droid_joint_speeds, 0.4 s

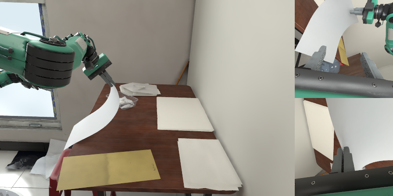R joints 67 59 -78 114 40 -81 -7, 623 -350 212, 53 -25 -81, -73 35 -59, 2. L joints -6 3 -17 113 -105 57 -14, 462 -39 159, 32 -94 -8, -55 -25 79, 75. Torso joints 676. Camera 66 -1112 543, 66 64 -39, 71 -71 3

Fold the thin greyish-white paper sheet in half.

[-0.38, -0.14, -0.31, -0.23, -1.48, 0.26, 0.66, 1.00, -0.18, -0.17, 0.02, -0.31, 0.23, -0.06, 0.21, 0.39, -0.001]
